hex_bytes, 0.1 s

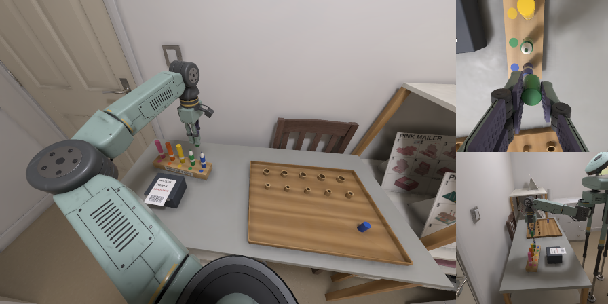R -132 381 507, 0 100 0, 28 0 96, 20. Base. Camera 582, 0 67 74, 100 0 0

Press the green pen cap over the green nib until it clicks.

8737E382B800800800E9F800800800
